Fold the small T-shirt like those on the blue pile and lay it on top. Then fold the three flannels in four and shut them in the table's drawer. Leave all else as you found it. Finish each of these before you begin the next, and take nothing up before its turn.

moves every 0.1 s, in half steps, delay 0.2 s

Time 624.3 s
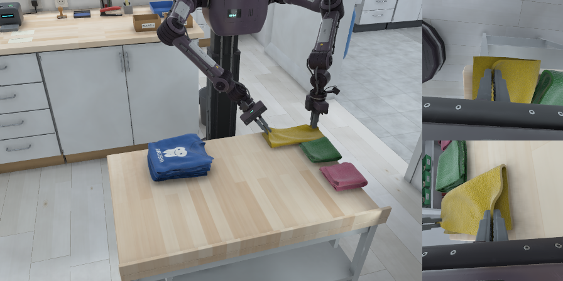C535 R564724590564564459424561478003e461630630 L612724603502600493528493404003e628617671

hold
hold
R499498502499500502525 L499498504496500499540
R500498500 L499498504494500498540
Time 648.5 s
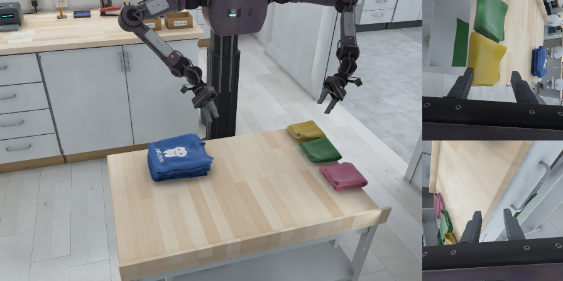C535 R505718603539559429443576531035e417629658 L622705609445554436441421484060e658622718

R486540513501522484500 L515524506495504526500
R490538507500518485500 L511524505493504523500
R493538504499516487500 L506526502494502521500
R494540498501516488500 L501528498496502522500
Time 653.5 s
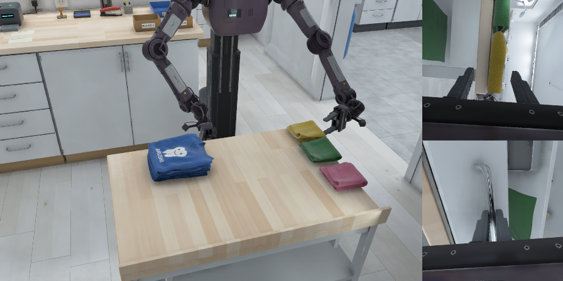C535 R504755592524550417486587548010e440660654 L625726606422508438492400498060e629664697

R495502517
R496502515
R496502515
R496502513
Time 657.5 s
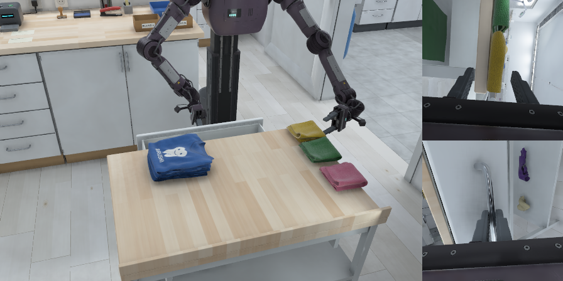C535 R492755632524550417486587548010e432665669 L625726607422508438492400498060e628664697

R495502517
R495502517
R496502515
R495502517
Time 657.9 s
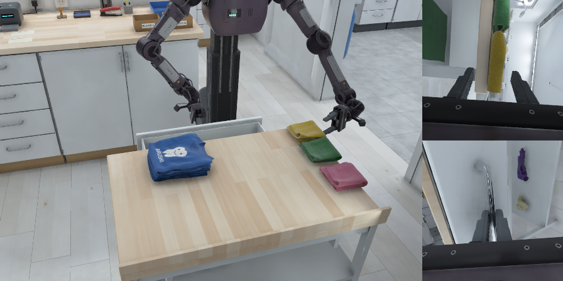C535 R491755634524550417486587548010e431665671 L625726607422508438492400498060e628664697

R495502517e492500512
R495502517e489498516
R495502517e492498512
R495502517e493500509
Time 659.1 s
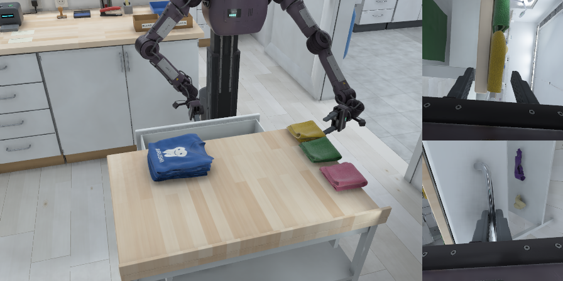C535 R489755642525550417486587548010e428666678 L625726607422508438492400498060e628664697

R495502517e495500511
R493502517e495500509
R493502517e495498509
R494502515e495498511
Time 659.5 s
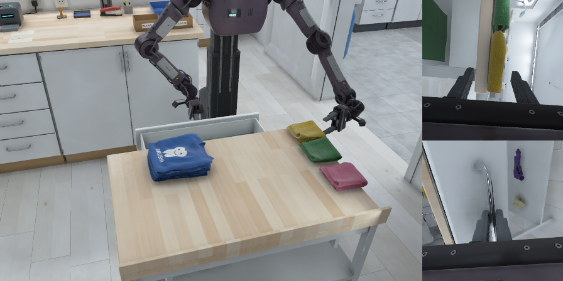C535 R488755644525550417486587548010e427666681 L625726607422508438492400498060e628664697

R494502515e495498511
R493502517e495500509
R494502515e496500507
R494502515e496500507
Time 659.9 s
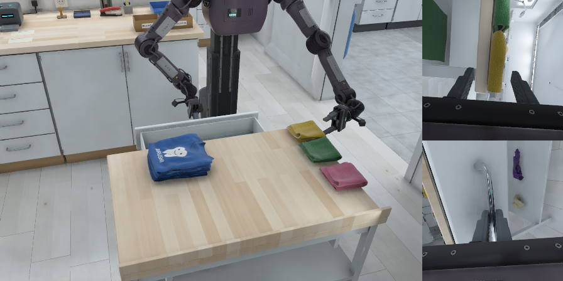C535 R488755646525550417486587548010e426666683 L625726607422508438492400498060e628664697

R494502515e496498507
R493502517e496498507
R493502517e495498509
R493502517e495498509
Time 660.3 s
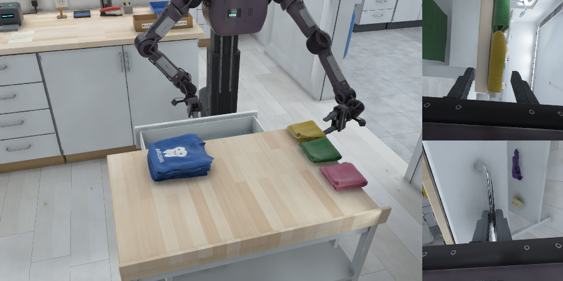C535 R487755649525550417486587548010e426667685 L625726607422508438492400498060e628664697

R494502515e495498509
R494502513e495498511
R494502513e495498511
Re496498507
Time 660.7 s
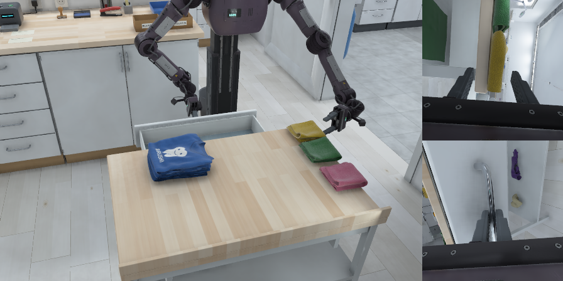C535 R486755651525550417486587548010e425667687 L625726607422508438492400498060e628664697

hold
hold
R499500502500500500500
hold
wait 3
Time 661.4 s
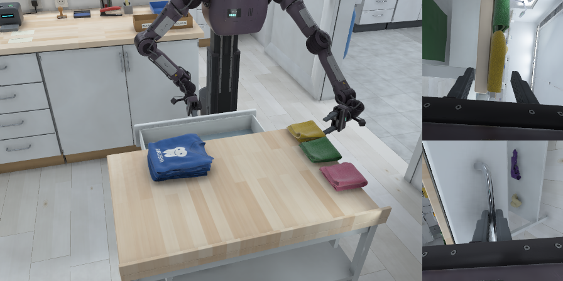C535 R486755652525550417486587548010e425667689 L625726607422508438492400498060e628664697

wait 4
R499500502500500500520 L496496501
L494496498
L490496497
L485496494
L482498491
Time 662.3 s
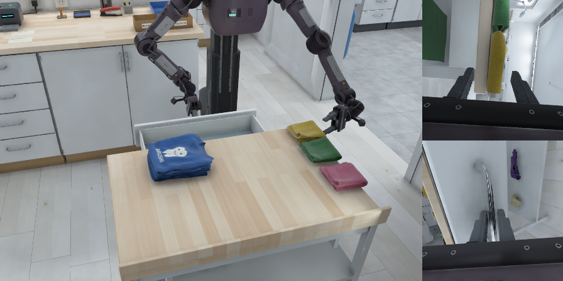C535 R486755652525550417486587548022e425667689 L624726606422508438492400498060e628664697

R500498500 L480498488
L480496488
L482496491502500501496
R498496508 L484498491
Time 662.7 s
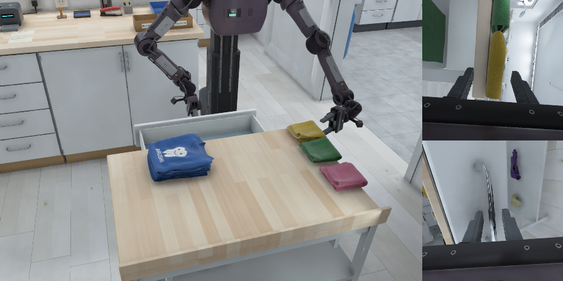C535 R486755652525550417486587548030e425667689 L621726603422508438492400498060e628664696

R496494515e490494512 L486498492
R491490524e486490521 L484498491
R489484530502500501500e485488525 L484500491
R491482531e484486527 L484500491
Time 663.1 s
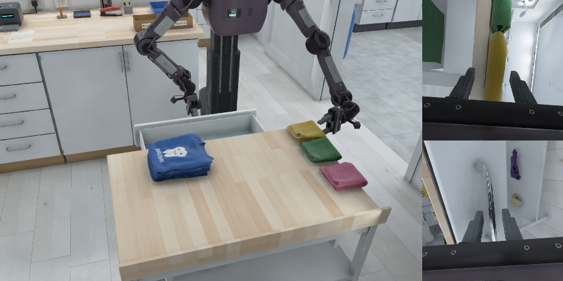C535 R485754655525550417486586548030e423666691 L617726601422508438492400497056e627664695

R492482529e486488527 L486500492
R493486523e490492522 L490500493
R496490515e492494514 L493498496
R497494510
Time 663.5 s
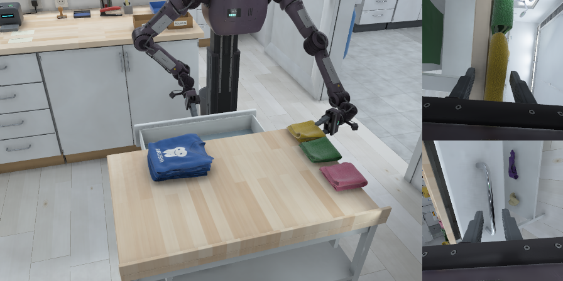C535 R483750661525551418486586549030e420663697 L614727598422508438492400497056e624664693

hold
L499498504
hold
hold
hold
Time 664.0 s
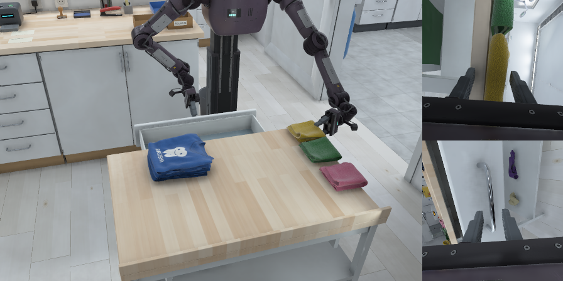C535 R483749662525551418486586549030e420663698 L614727598422508438492400497056e624664693

R500500500 L497498503
R498500499 L495496503
hold
R499500502
L498498501
hold
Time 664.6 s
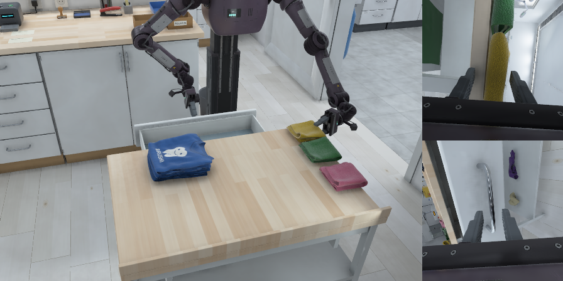C535 R483750662525551418486586549030e420663698 L613727598422508438492400497056e625664693

L499496502498500499490
L499496502
hold
hold
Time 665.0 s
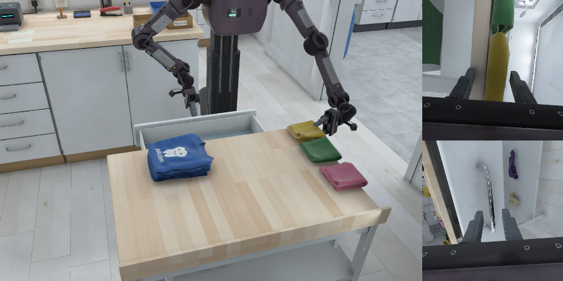C535 R483750662525551418486586549030e420663698 L613727598422508438492400497056e624664693

hold
hold
L499498504500500500490
hold
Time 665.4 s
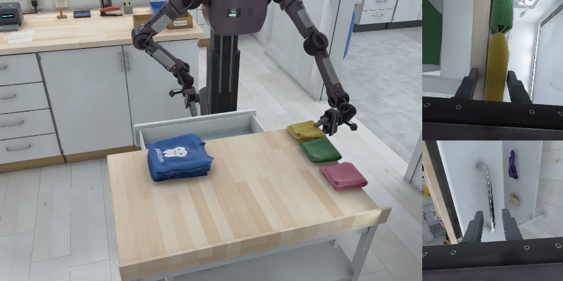C535 R483750662525551418486586549030e420663698 L613727598422508438492400498046e624664693

hold
hold
L498498501500500500490
hold
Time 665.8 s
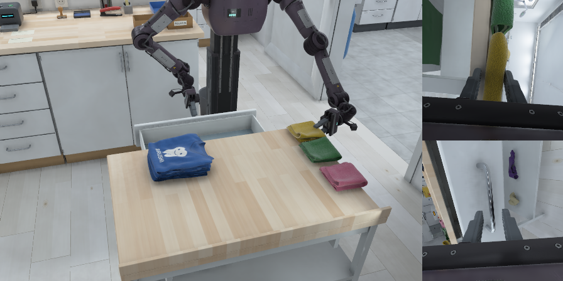C535 R483750662525551418486586549030e420663698 L613727598422508438492400498036e624664693

L499496502
hold
L499496502500500500490
hold
L499498504
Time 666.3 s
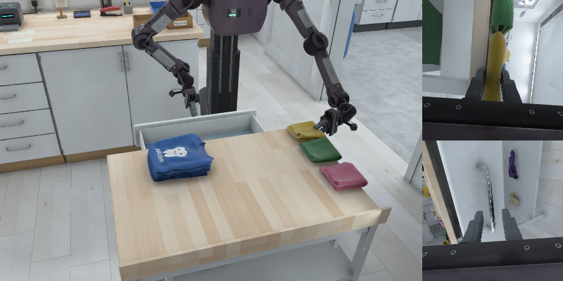C535 R483750662525551418486586549030e420663698 L613727598422508438492400498019e624664693

hold
L499498504500498500492
L498498501500498500492
L499498502501500498495
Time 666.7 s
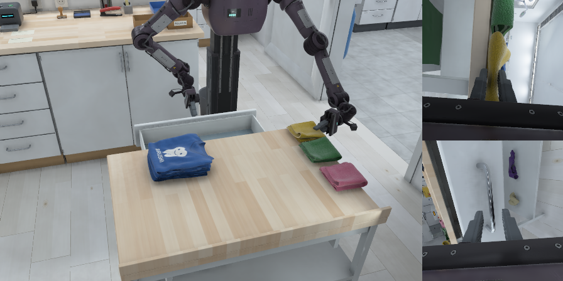C535 R483750662525551418486586549030e420663698 L613727598422508438492400497011e624664693

L499496502500500500495
L499496502500500500495
L499498504500500500495
L499498502498500499495
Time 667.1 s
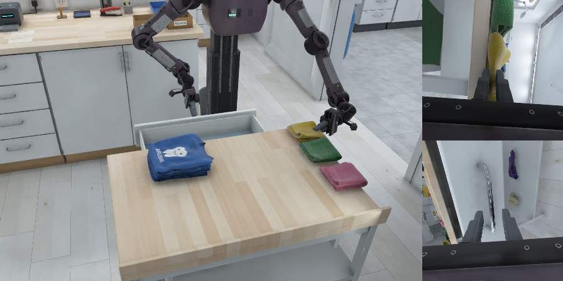C535 R483750662525551418486586549030e420663698 L613727598422508438492400497009e625664694

hold
hold
hold
L499494504
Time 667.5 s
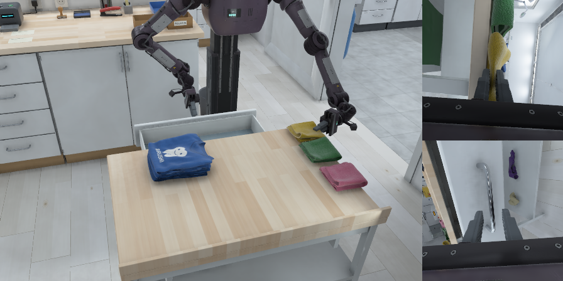C535 R483750662525551418486586549030e420663698 L613727598422508438491400498009e625664694

L501490504499500502500
L501486504
L501482504499500504500
L500478506
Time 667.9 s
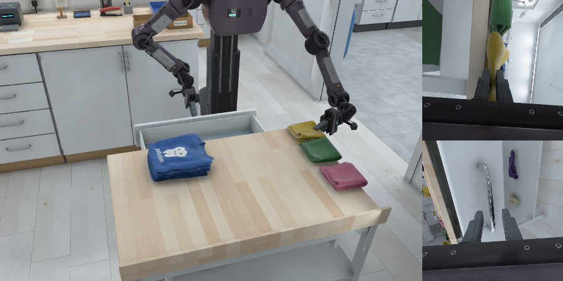C535 R483750662525551418486586549030e420663698 L613726598422508438492400498009e626664694

L500476506499500504500
L500474506
L500474506499502504500
L498470506
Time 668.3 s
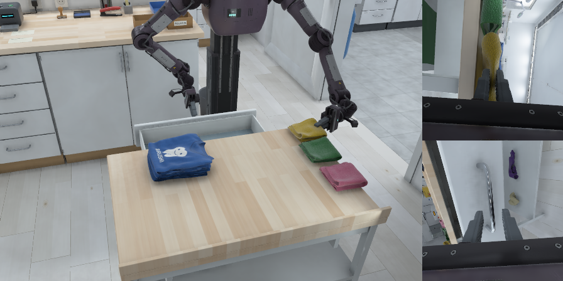C535 R483750662525551418486586549030e420663698 L614722599422506438494400498009e631662698

L496466507
L493462509499500502500
L491460508499500504500
L491456508
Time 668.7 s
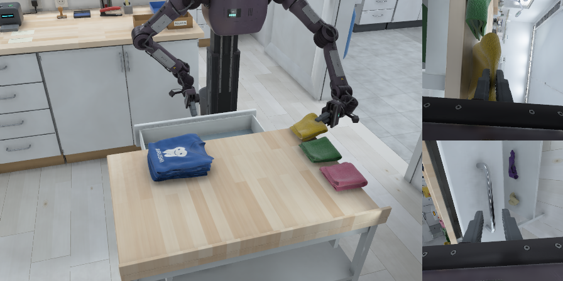C535 R483750662525551418486586549030e420663698 L613714600422505438495400498009e639657703

L491456508
L491460508
L490464507
L492474506
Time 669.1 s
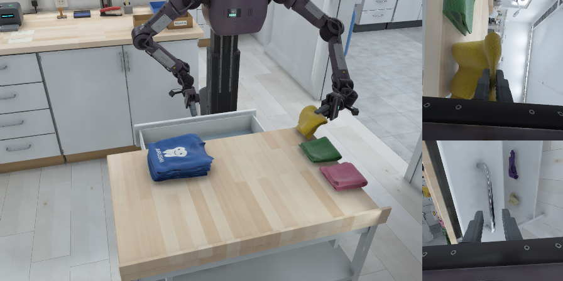C535 R483750662525551418486586549030e420663698 L612707601422504438496400498009e644652706

L496482505499500502500
hold
hold
hold
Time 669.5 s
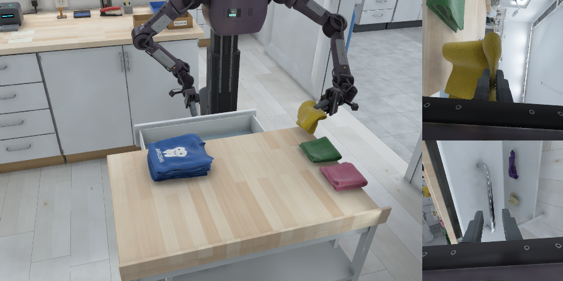C535 R483750662525551418486586549030e420663698 L610702602422504438497400498009e647648709

L498498501
hold
L498498499
L498498499
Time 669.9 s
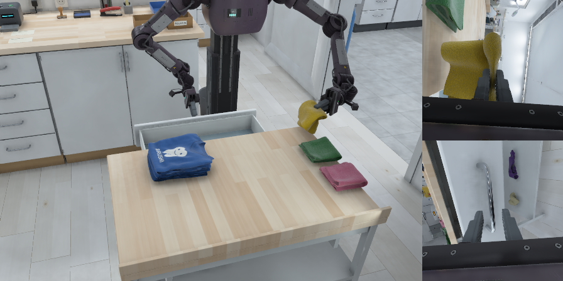C535 R483750662525551418486586549030e420663698 L610702602422504438497400498009e647648709

hold
hold
hold
hold
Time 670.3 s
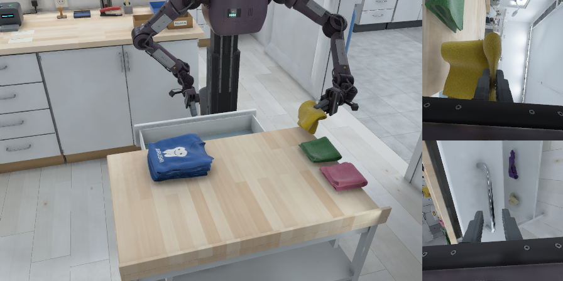C535 R483750662525551418486586549030e420663698 L610702602422504438497400498009e647648709

hold
hold
hold
hold
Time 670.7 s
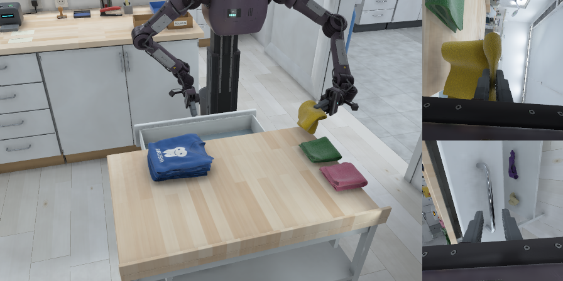C535 R483750662525551418486586549030e420663698 L610702602422504438497400498009e647648709

hold
hold
L492496506
L483496510
L471494513498498501500
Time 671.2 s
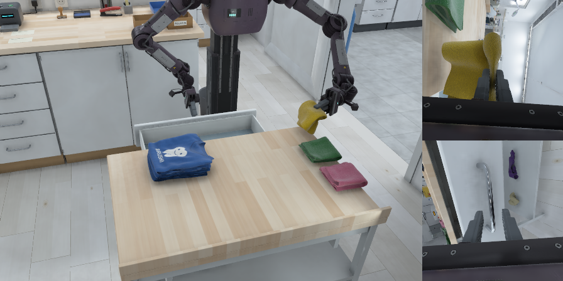C535 R483750662525551418486586549030e420663698 L610702602422504438497400498009e648648709

L460494518
L448494523500498500500
L441492525500496500500
L434492529
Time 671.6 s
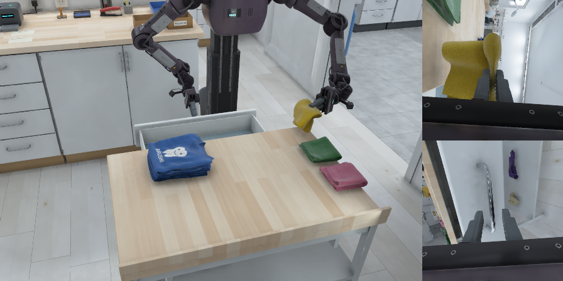C535 R483750662525551418486586549030e420663698 L603701605422503437497400499009e649646712

L431492530500498500500
L429494530500496500500e506490508
L429494530498496499500
L432494528498496499500
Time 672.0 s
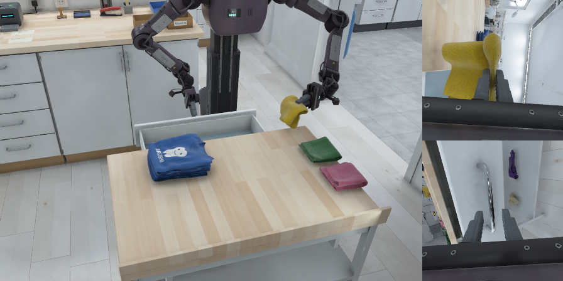C535 R483750662525551418486586549030e420663698 L591700610424504435496400498009e651645715

L435496529500496500500
L440498527500496500500
L443500525500496500500
L440500527500494500500
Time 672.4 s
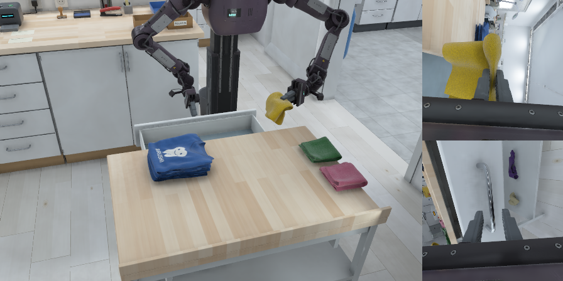C535 R483750662525551418486586549030e420663698 L576699616426505433495400499009e651645716

L438498526500494500500
L438500526500494500500
L441500525500494500500
L441500525500494500500
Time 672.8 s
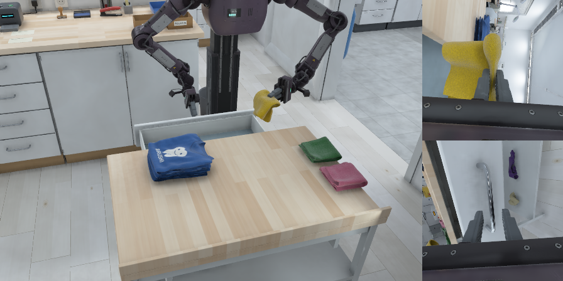C535 R483750662525551418486586549030e420663698 L563700621429505430494400498009e650648717

L441500525501492498500
L441502525501492498500e481526486
L443502523500494500500
L444500521500494500500
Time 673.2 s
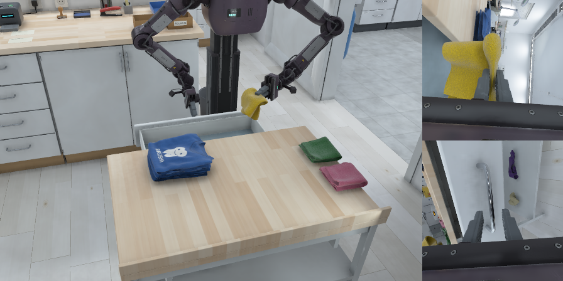C535 R483750662525551418486586549030e420663698 L548700627433507426493400497009e645655715

L444500521501494498500
L444500521501494498500
L444500521501494498500
L442502521501494498500
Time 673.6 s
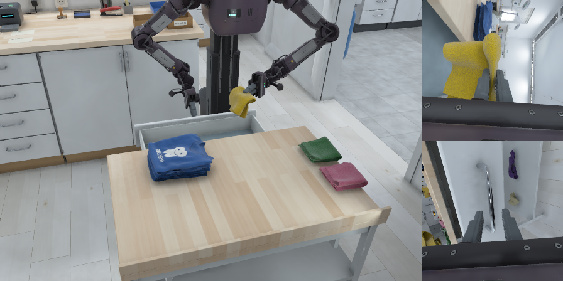C535 R483750662525551418486586549030e419663698 L536701631437508423492400496009e639662713

L440502520501494498500
L440502520501494498500
L445502519502494499500e453532491
L451502517502494499500
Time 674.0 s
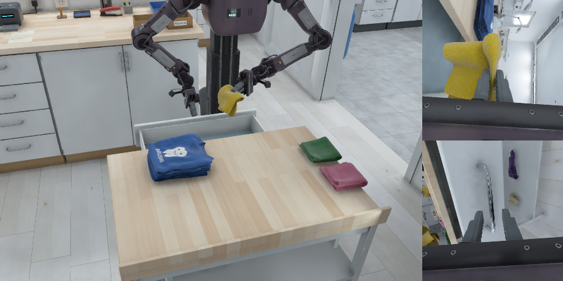C535 R483750662525551418486586549030e419663698 L524701635440509421491400495009e633668712

L458500515501496498500
L470500512
L481500507500498500500
L492500506
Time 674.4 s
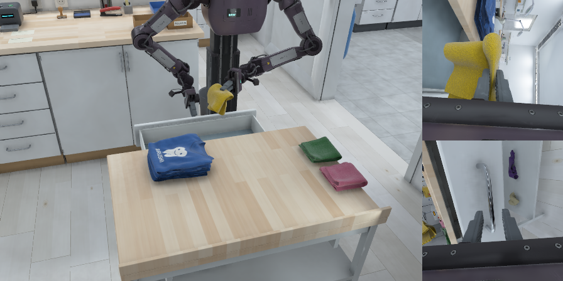C535 R483750662525551418486586549030e420663698 L513702638443511418490401494009e623675711

hold
hold
hold
hold
